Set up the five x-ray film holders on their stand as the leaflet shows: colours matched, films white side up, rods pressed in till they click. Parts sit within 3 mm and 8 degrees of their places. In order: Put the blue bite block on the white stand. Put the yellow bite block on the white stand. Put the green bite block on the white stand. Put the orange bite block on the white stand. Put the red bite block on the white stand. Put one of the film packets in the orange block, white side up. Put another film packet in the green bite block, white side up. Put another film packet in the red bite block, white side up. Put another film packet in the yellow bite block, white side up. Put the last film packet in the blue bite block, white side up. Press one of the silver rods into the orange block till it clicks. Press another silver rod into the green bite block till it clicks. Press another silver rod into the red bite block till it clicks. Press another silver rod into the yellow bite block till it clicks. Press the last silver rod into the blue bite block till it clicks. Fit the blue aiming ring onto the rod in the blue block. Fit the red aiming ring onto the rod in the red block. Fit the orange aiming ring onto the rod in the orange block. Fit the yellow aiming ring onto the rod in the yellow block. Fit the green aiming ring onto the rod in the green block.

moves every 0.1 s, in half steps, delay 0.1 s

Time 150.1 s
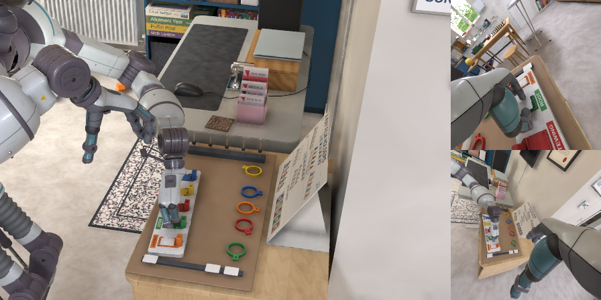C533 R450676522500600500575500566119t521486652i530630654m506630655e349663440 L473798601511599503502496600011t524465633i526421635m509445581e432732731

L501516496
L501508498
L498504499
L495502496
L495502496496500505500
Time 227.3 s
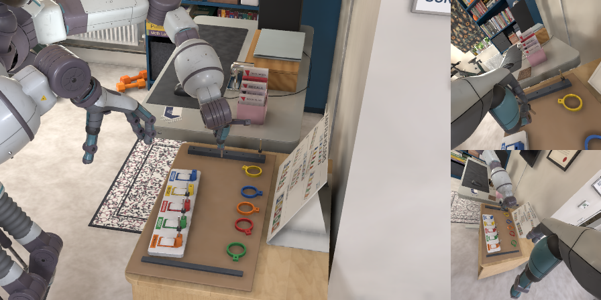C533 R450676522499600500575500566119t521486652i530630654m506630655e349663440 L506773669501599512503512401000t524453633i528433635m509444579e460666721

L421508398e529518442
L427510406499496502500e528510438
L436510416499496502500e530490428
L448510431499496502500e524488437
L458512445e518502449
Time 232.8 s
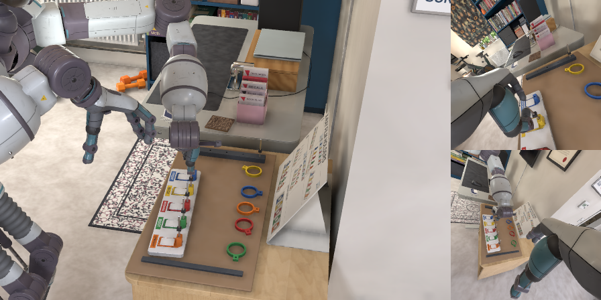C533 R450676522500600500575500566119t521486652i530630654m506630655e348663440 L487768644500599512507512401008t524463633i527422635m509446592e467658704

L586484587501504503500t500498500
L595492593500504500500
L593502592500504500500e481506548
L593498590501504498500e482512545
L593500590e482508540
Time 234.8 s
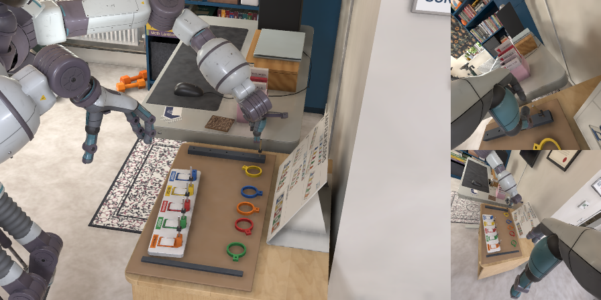C533 R450676522500600500575500566119t521486652i530630654m506630655e349663440 L542780699500599512498512401006t524461633i527422635m509446592e461669719

L518548496498500499500e503554491
L514552496e501550490
L507542498
L503528499501502498500
L499514502
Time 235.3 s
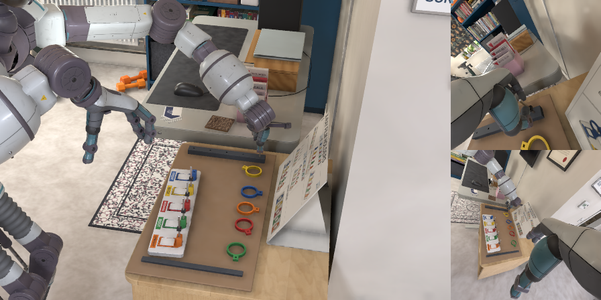C533 R450676522500600500575500566119t521486652i530630654m506630655e349663440 L546791698499599511498511401006t524461633i527422635m509446592e462679715

L500506500501500498500
hold
Li500501500
Lt500496500i500504500
hold
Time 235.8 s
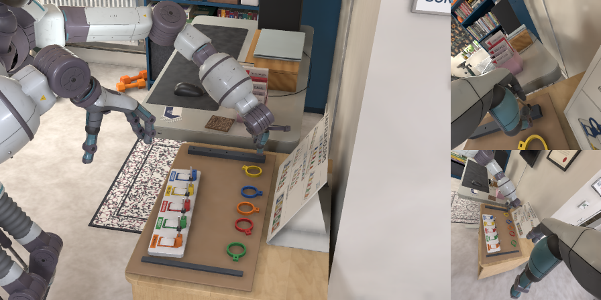C533 R450676522499600500575500566119t521486652i530630654m506630655e349663440 L546792698500599512498512401005t524460633i527423635m509446592e462680715

Lt500496500i500504500
Lt500497500i501504500
Lt500497500i501504500
Lt500497500i501504500
Lt500497500i500504500
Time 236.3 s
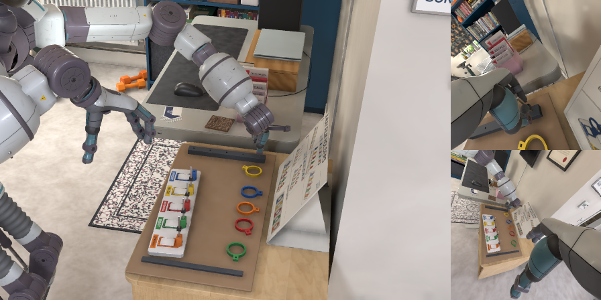C533 R450676522499600500575500566119t521486652i530630654m506630655e349663440 L546792698500599512498512401000t524455633i528430635m509446592e462680715

Lt500496500i500504500
Lt500500499i500501499
Lt500498498i500502498m500500498
Lt501496497i501504497m500501496
hold
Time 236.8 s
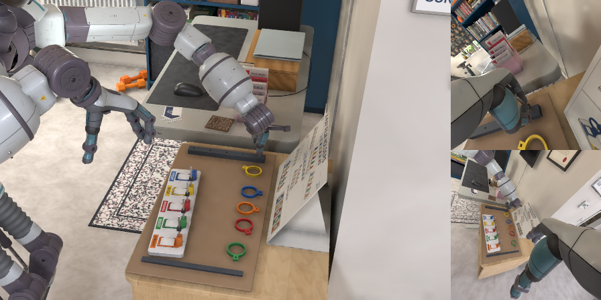C533 R450676522499600500575500566119t521486652i530630654m506630655e349663440 L546792698500599512498512401000t524453633i528432635m509446590e462680715

Lt501495498i501504498m500500496
Lm500500496
Lm500500496
Lm500500496
L500496500
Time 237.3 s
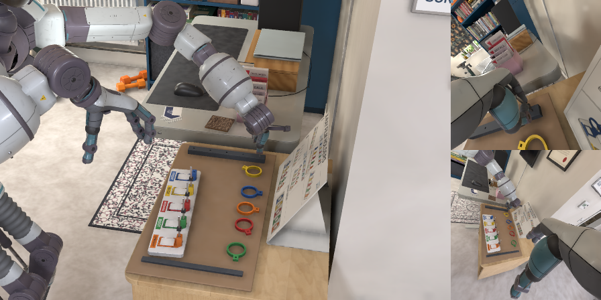C533 R450676522499600500575500566119t521486652i530630654m506630655e349663440 L546792698500599512498512401000t524453632i528432634m509447584e462680715

L500476500m500500496
L496452499
L484424492
L462414480500498500500m500498499
L435430460500496500500
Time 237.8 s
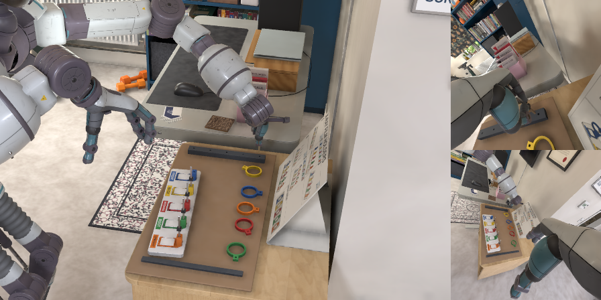C533 R450676522499600500575500566119t521486652i530630654m506630655e349663440 L543778696501599511498512401000t524453632i528432634m509446580e460671721

L410458447499494502500
L397486438
L393500437499494502500e494492511
L390510434501494503500
L391508436501494503500
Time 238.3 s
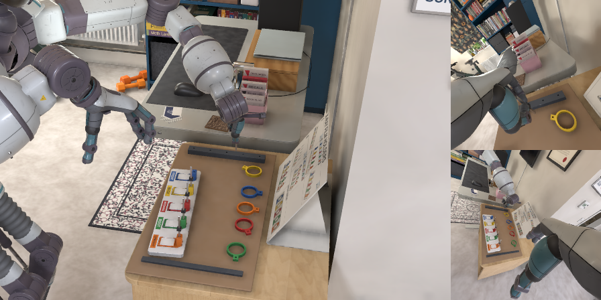C533 R450676522499600500575500566119t521486652i530630654m506630655e349663440 L517773682502599512503512401000t524453632i528432634m509445579e458667726

L395508438499494504500
L400508441499494504500
L412510448499494504500
L425512455e508514484
L440514464501496503500e510510482
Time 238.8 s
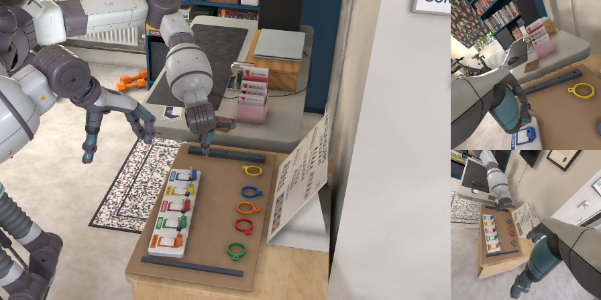C533 R450676522499600500575500566119t521486652i530630654m506630655e349663440 L493775668501599511507511401000t524453632i528432634m509445579e458670725

L452514473
L468518482
L488514492
L496512499
hold
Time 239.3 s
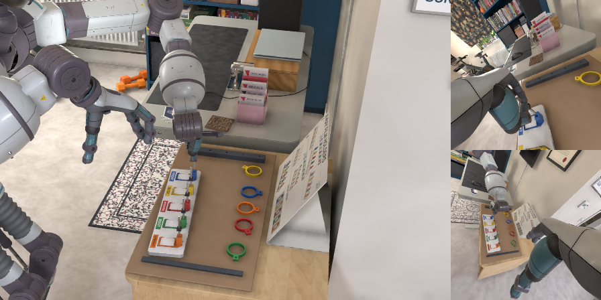C533 R450676522499600500575500566119t521486652i530630654m506630655e349663440 L486779664500599512508512401000t524453632i528432634m509445579e460673722

hold
hold
L499500497499500502500
L499502497
L500504500
L500508500
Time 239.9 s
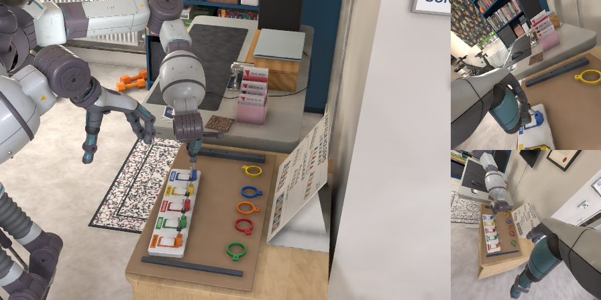C533 R450676522499600500575500566119t521486652i530630654m506630655e349663440 L486779663499599512508512401000t524453632i528432634m509445579e460673722

L500510500
L500510500
L500510500
L500512500
L500514500
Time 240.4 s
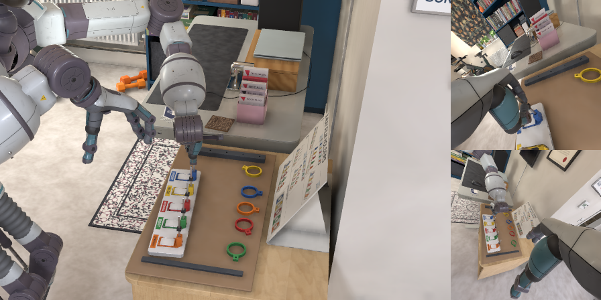C533 R450676522499600500575500566119t521486652i530630654m506630655e349663440 L486782663499599512508512401000t524453632i528432634m509445579e460675721

L500512500
L500512500
L500512500
L500512500
L500510500
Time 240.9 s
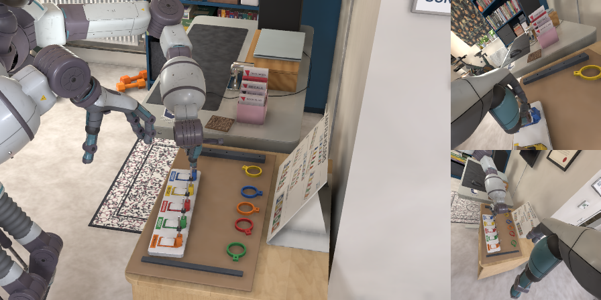C533 R450676522500600500575500566119t521486652i530630654m506630655e349663440 L486785663499599512508512401000t524453632i528432634m509445579e460677720

L498514499
L497518501
L499520502
L499518502
hold
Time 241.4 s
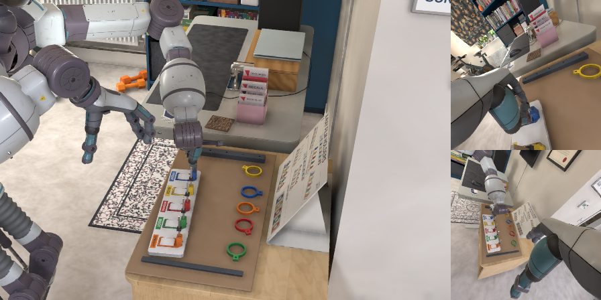C533 R450676522500600500575500566119t521486652i530630654m506630655e349663440 L486786663499599512508512401000t524452631i528431634m509445579e460678720

L499516502
L502502501
hold
hold
L497504501
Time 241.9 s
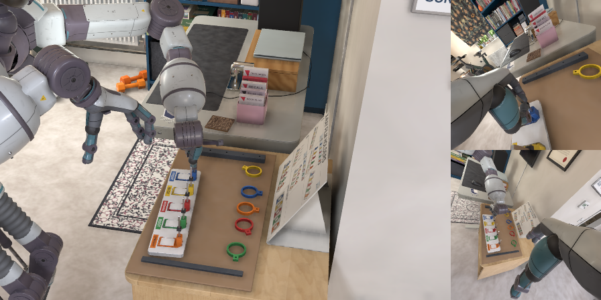C533 R450676522499600500575500566119t521486652i530630654m506630655e349663440 L487786663499599511508512401000t524452632i528432634m509445579e460677720

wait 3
Lt500497499i500504499m500500499
L499502502t500499500i500501500m500500499
Lt500501500i500499500m500500501
Lm500500501
Lt500501500i500499500
Lt500501500i500499500
Lt501504500i500497500
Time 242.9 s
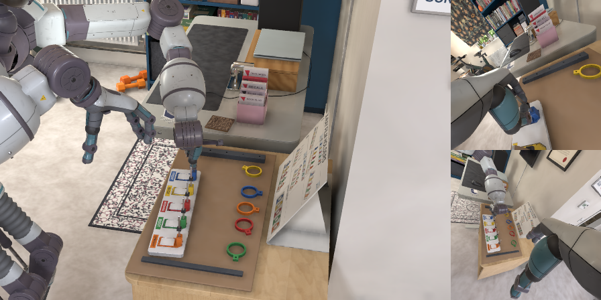C533 R450676522499600500575500566119t521486652i530630654m506630655e349663440 L486786663499599512508512401000t524454632i528430634m509445580e460677720

Lt500508501i499493500m500501504
L500502500t500509502i499494501m500500507
Lt500508502i499496501m500501509
L501498498t500507503m500500507
L500478500t500506503m500500505
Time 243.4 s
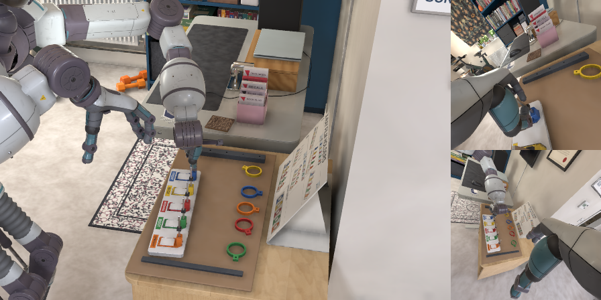C533 R450676522500600500575500566119t521486652i530630654m506630655e349663440 L486785663499599511508512401006t524461632i527423635m509446589e460677720

L500454500t500507503i499498500m499500503
R500500500 L503436499500490500500t500501500e497458508
L508432496498474499500t500497499i500498500m500500501e504442495
L528440493497450501500e511452481
L551454486497428501500e516460467
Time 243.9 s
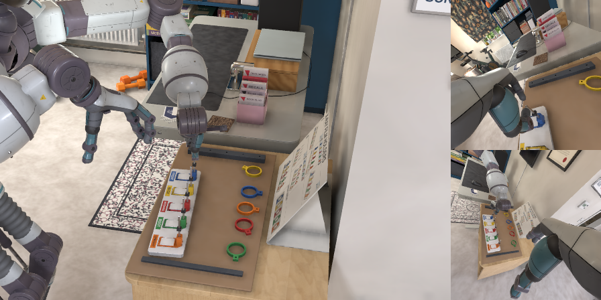C533 R450676522500600500575500566119t521486652i530630654m506630655e349663440 L488771663498599510525510404010t524464633i526421635m509446592e460667721

L575472480497412501500e523488453
L590486479496406499500e523512453
L590502479496404499500e522540457
L594498480497404497500e516540461
L590500479497402497500e513542464
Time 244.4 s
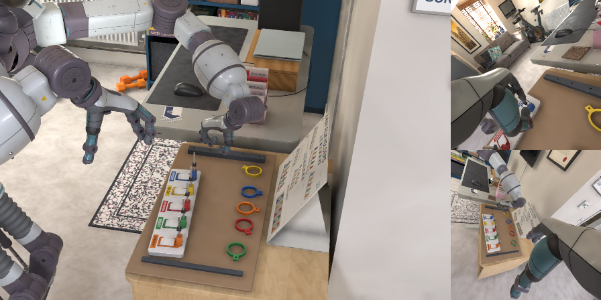C533 R450676522500600500575500566119t521486652i530630654m506630655e349663440 L509768657493600504588509453009t524463633i526421635m509446592e466670710

L590500479497402497500
L590502479498404495500
L591500477499404496500
L591502477499404496500
L589502476499404496500
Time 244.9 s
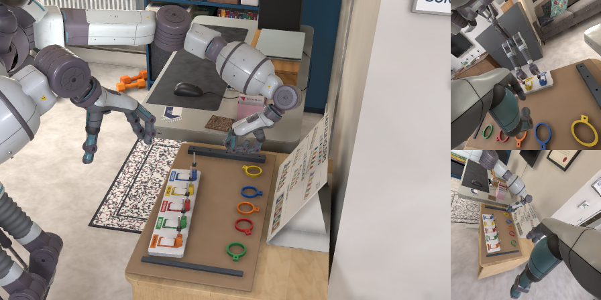C533 R450676522500600500575500566119t521486652i530630654m506630655e349663440 L532768651494600498593506536009t524463633i526421635m509446592e468681700

L586512479500402494500
L579524479500402494500
L557548488502406494500
L534564493502414494500
L513566500499428496500
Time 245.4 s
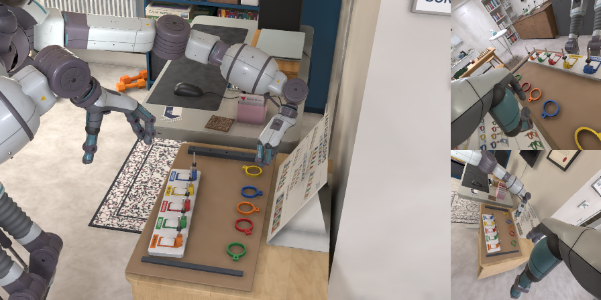C533 R450676521500600500575500566119t521486652i530630654m506630655e348663440 L549776647498600499537502593009t524463633i526421635m509446592e466688705

L504554501498446495500
L499556502498468495500
L498566499
L498562499
L500548500501500498500
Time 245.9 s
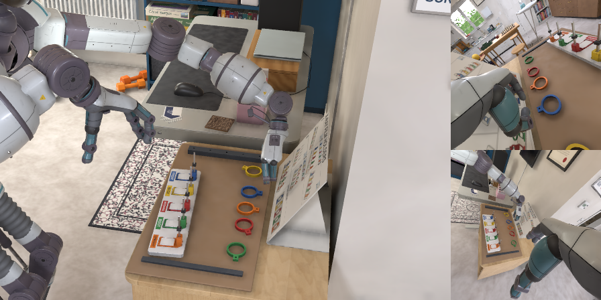C533 R450676522500600500575500566119t521486652i530630654m506630655e348663440 L550792647500600498511502599009t524463633i526421635m509446592e462695711

L500524500
hold
hold
hold
L490514499
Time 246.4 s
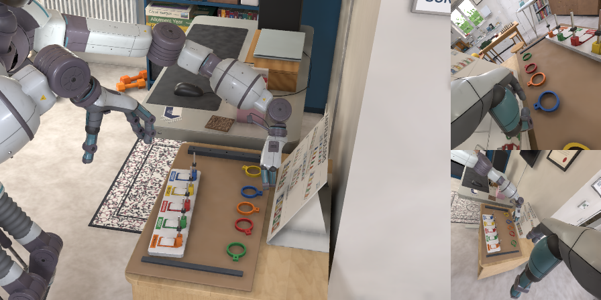C533 R450676522500600500575500566119t521486652i530630654m506630655e349663440 L550795647500600498511502599009t524463633i526421635m509446592e462696710

L482528498500498500500
L477540498
L482540498
L488538498497500501500
L496528499
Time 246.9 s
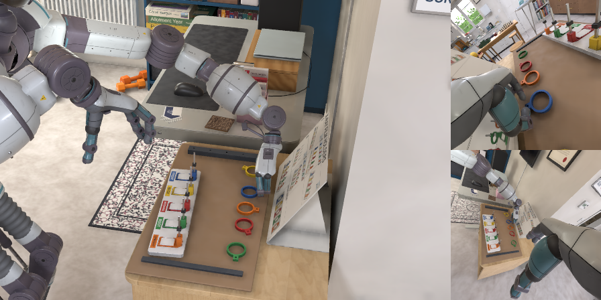C533 R450676522500600500575500566119t521486652i530630654m506630655e349663440 L545803646500600498511502599009t524463633i526421635m509446592e460701711

L500514500500500500500
hold
hold
Lt500499500i500502500
Lt500496500i500505500
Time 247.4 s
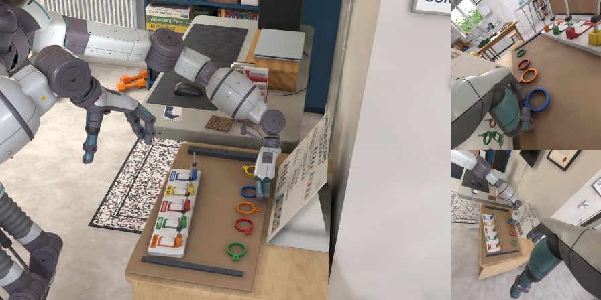C533 R450676522500600500575500566119t521486652i530630654m506630655e349663440 L545805646500600498511502599009t524463633i526421635m509446592e460702710

Lt500496500
Lt500496500i501505500
Lt500497500i501505500
Lt500501499i500501499
Lt500499498i500502498m500500498
Lt501496497i501504497m500501496
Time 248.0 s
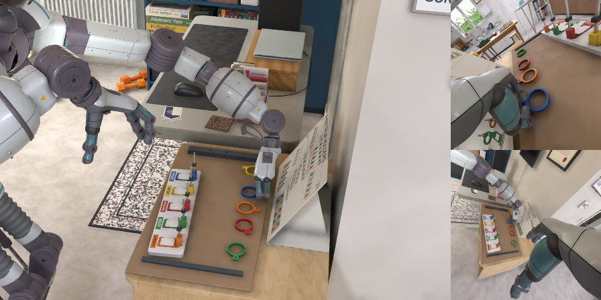C533 R450676522499600500575500566119t521486652i530630654m506630655e349663440 L545805646500600498511502599004t524460633i527426635m509446592e460702710

Lt501495498
Lt501494498i501505498m500500496
Lm500500496
Lm500500496
Lm500500496
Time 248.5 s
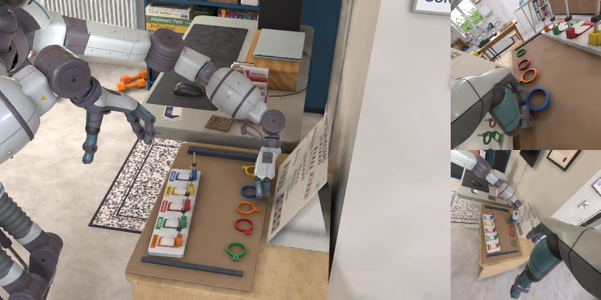C533 R450676522499600500575500566119t521486652i530630654m506630655e349663440 L545805646500600498511502599002t525459632i527427635m509446586e460702710

L500496500i501506498m500500496
L500474500
L500444500m500499497
L490408503
L474388508497498501500e484422571
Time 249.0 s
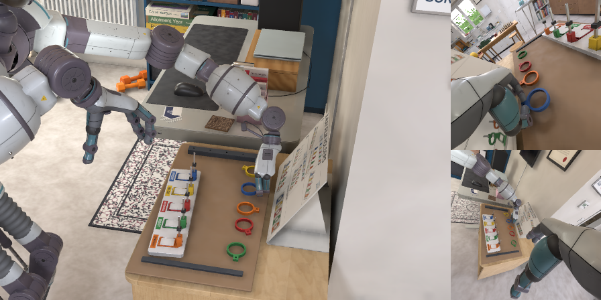C533 R450676522499600500575500566119t521486652i530630654m506630655e349663440 L545798646500600498511502599002t525459632i527427635m509446580e460695716

L441392517497496501500m500499499
L410412528497494503500
L386440534497494503500
L375460537494494504500
L370476537496496505500
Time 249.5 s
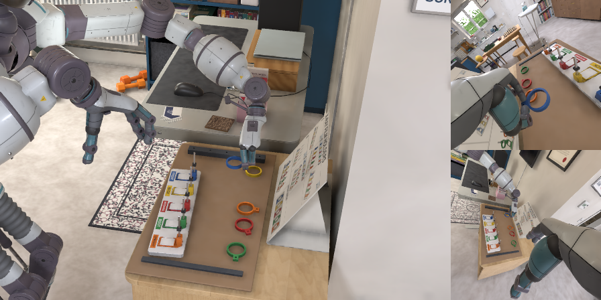C533 R450676522500600501575500566119t521486652i530630654m506630655e348663440 L525776652500600497506503600002t525459632i527427635m509444579e445678743

L375478537497496503500
L384482534497496503500e420474576
L396486529496496505500
L417492524
L436502518499498504500
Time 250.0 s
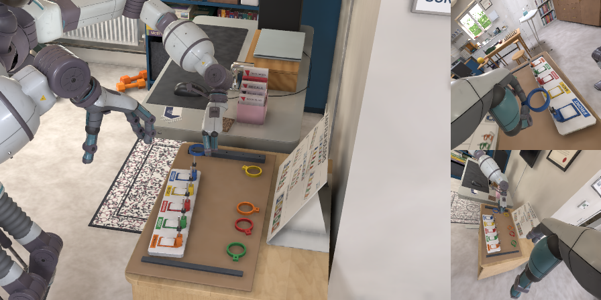C533 R450676522500600501575500566119t521486652i530630654m506630655e348663440 L496770660499600494502506600002t525459632i527427635m509444579e426673761

L460510511
L479514505
L493512502
hold
hold
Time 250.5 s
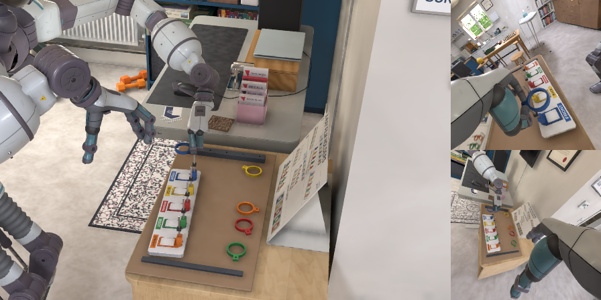C533 R450676522499600500575500566119t521486652i530630654m506630655e349663440 L488772662498600494501506600002t525459632i527427635m509444579e422673764

hold
L501500503
L501500504
L501502504
L499506502
L500510500
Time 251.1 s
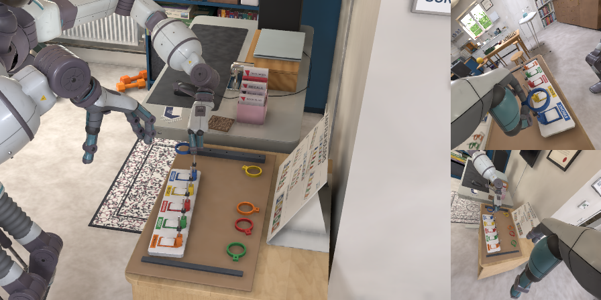C533 R450676522499600500575500566119t521486652i530630654m506630655e349663440 L488773662498600494501506600002t525459632i527427635m509444579e422674764

L500510500
L500512500
L500512500
L500510500
hold
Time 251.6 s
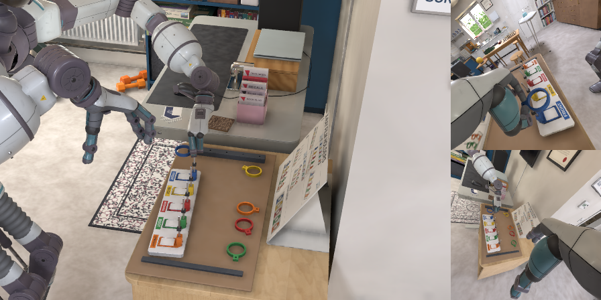C533 R450676522499600500575500566119t521486652i530630654m506630655e349663440 L488776662498600494501506600002t525459632i527427635m509444579e422675764

hold
hold
L500524500498498499500
L500546500496498499500
L498552499496498501500
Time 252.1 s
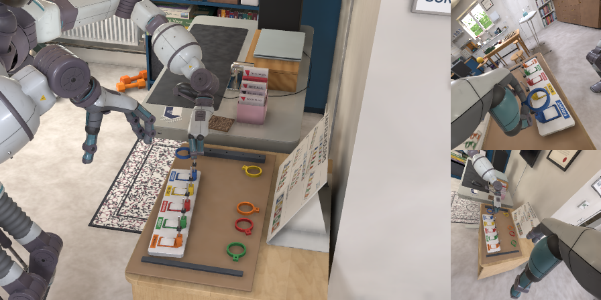C533 R450676521500600500575500566119t521486652i530630654m506630655e349663440 L488780662498600492501508600002t525459632i527427635m509444579e423677763

L502540501t501496499i501505497
L500524500498498499500t500499500i500502499
Lt500501500i500499500
hold
Lt500501500i500499500
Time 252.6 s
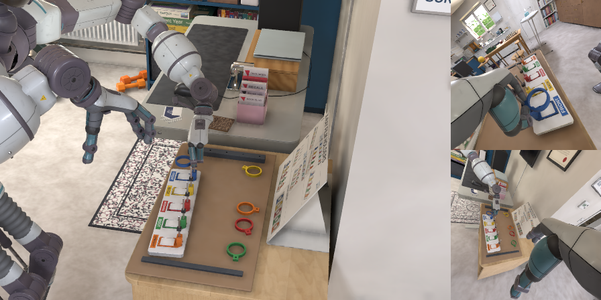C533 R450676522500600500575500566119t521486652i530630654m506630655e349663440 L488786662498600491499509600004t524460633i527426635m509444579e423680763

Lt500501500i500499500
Lt500503500i499497500
Lt500504500i499496500
Lt500503500m500501502
Lt500500501i500498500m500501507
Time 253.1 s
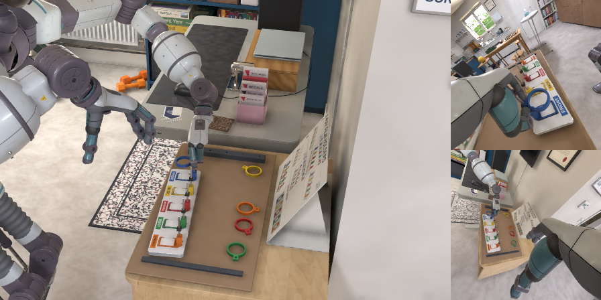C533 R450676522499600500575500566119t521486652i530630654m506630655e349663440 L488786662498600491499509600010t524464632i526422635m509445579e423681763

Lm500500507
Lm500500508
Lm500500507
hold
Lm500500503
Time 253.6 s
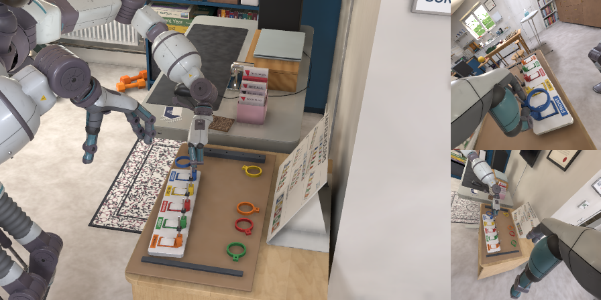C533 R450676522499600500575500566119t521486652i530630654m506630655e349663440 L488786662498600491499509600009t524463633i526421635m509445591e423681763

L500496500
L500474500e499480504
L503446499
L506412496
L517398489502502501500
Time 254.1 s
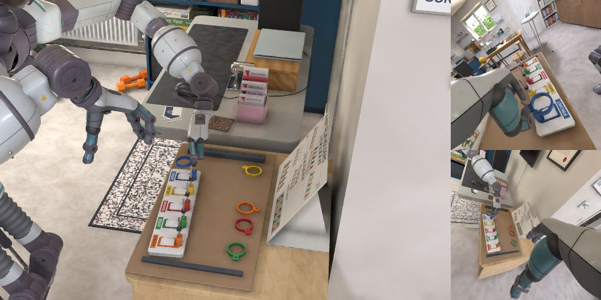C533 R450676522499600500575500566119t521486652i530630654m506630655e349663440 L489776662499600491499509600009t524463633i526421635m509446593e422675764

L548418466503504499500
L584454443504504501500
L606484427504504501500
L614496423503504499500e600502408
L611502425503504499500
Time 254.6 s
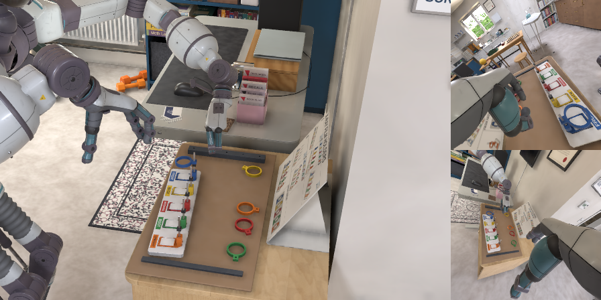C533 R450676522499600500575500566119t521486652i530630654m506630655e349663440 L509764648498600493503507600009t524463633i526421635m509446593e439672750

L609498426503504499500
L607502425503504497500
L609504424503504497500
L606516427503504497500
L597536435
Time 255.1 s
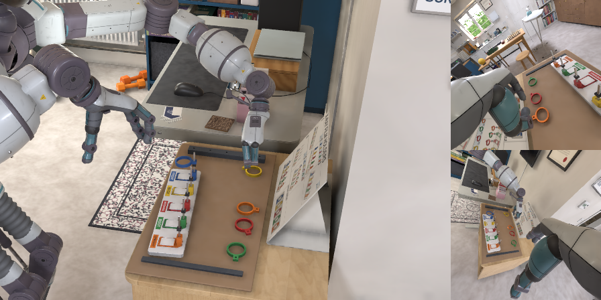C533 R450676522499600500575500566119t521486652i530630654m506630655e349663440 L537765629498600495507505600009t524463633i526421635m509446593e459677722

L564574457503502497500
L530606481504504495500
L507614498
L501598503
L499574502
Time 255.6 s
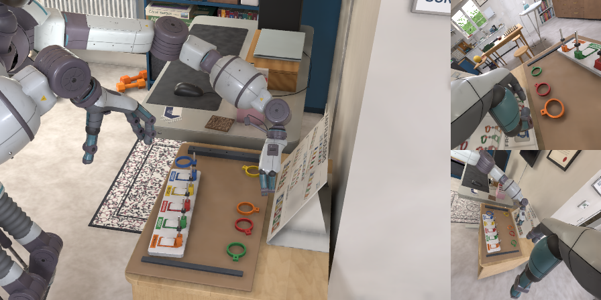C533 R450676522499600500575500566119t521486652i530630654m506630655e349663440 L546787624499600497509503600009t524463633i526421635m509446593e465692705

L499552502
L500526500
hold
hold
hold
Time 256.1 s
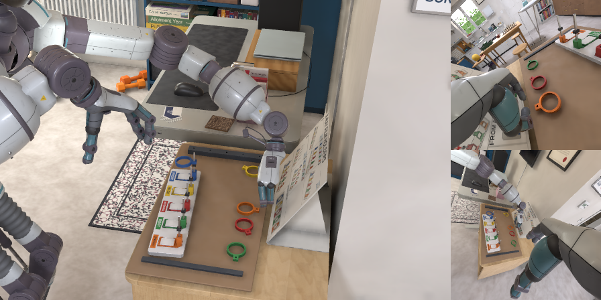C533 R450676522500600500575500566119t521486652i530630654m506630655e348663440 L546794624500600497509503600009t524463633i526421635m509446593e464696703

L489514500
L478528501
L474542501502500501500
L480542502e497514501
L489538500e498514493
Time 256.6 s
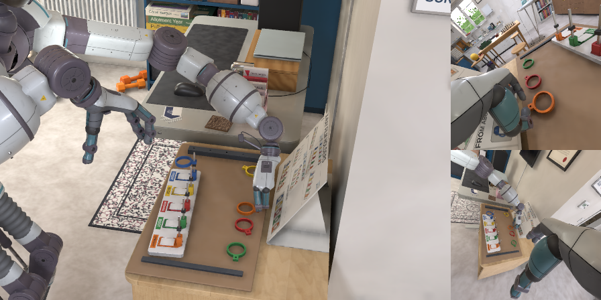C533 R450676522500600500575500566119t521486652i530630654m506630655e348663440 L542801624500600498509502600009t524463633i526421635m509446593e463699704

L496530501
L500514500
hold
hold
Lt500497500i500503500
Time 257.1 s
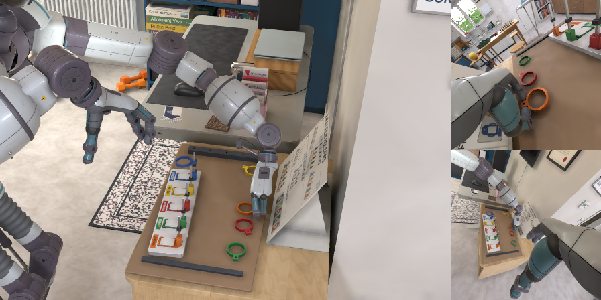C533 R450676522499600500575500566119t521486652i530630654m506630655e348663440 L541805624500600498509502600009t524463633i526421635m509446593e463701703

Lt500495500i500505500
hold
Lt500497500i501505500
Lt500501499i500501499
Lt500499498i500502498m500500499
Lt501496497i501504497m500501496
